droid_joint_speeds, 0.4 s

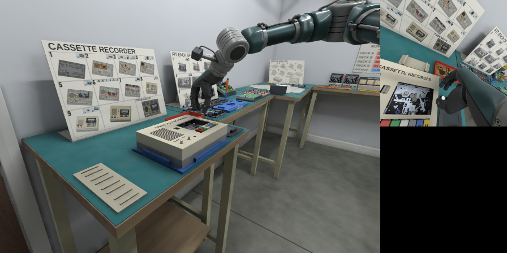R joints 119 54 -123 113 65 -65 81, 564 -206 98, 0 2 -100, 97 -26 -1, 27, tips 15 26 124, 23 68 125, 6 67 125, -10 40 66, -21 39 60. Torso joints 555. Base. Camera 180 279 253, 62 -70 -34, -74 -67 3

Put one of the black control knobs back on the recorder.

[-0.11, 0.37, 0.02, -0.16, 0.19, 0.51, -1.12, 0.71, 0.000, 0.000, 0.000, 0.000, 0.000, 0.000, 0.000, 0.000, 0.000, 0.000, 0.000, 0.000, 0.000, 0.000, 0.000, 0.000, 0.000, 0.000, 0.000]
